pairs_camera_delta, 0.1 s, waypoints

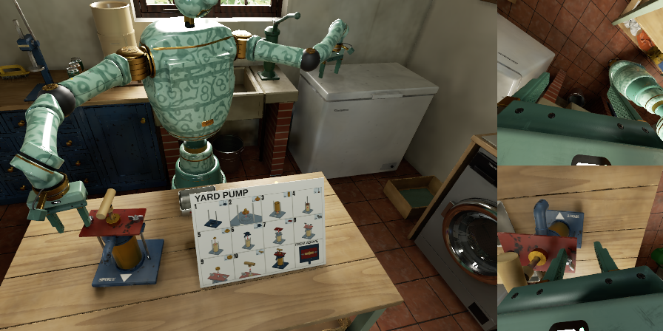R -457 154 730, -3 78 63, -93 21 -30, 51. L 416 -480 1450, -4 77 64, -80 35 -48, 110. Base. Camera 850, 4 -77 -64

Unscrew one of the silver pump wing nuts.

R: position x=+22 y=-14 z=+19 rotation rx=+0.1 ry=+0.4 rz=-0.1 grip=+1 | L: position x=+1 y=+0 z=+0 rotation rx=-0.1 ry=+0.1 rz=+0.1 | base forward=+0 left=+0 turn_left=+0.0
